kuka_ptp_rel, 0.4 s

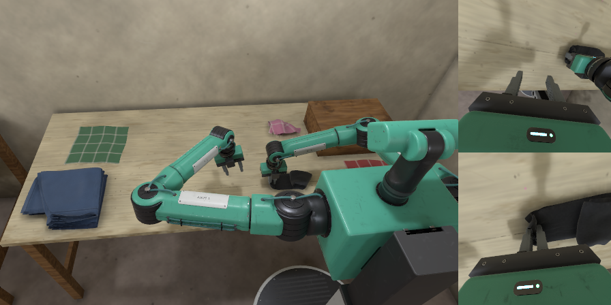R joints 78 -7 -105 80 -100 79 -92, 485 158 15, 1 -7 -100, 2 -100 7, 9. L joints 78 79 -85 122 -85 75 -137, 452 347 160, 0 -26 -97, 2 -96 26, 51. Torso joints 632. Base. Camera -359 505 1169, 67 -11 -74, -13 -99 3

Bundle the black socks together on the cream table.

R: PTP_REL {A1 1.52, A2 3.15, A3 1.91, A4 4.60, A5 0.36, A6 -0.91, A7 0.81}
R: GRIP(3.1)
L: PTP_REL {A1 0.00, A2 0.13, A3 0.00, A4 0.18, A5 -0.04, A6 -0.05, A7 0.04}
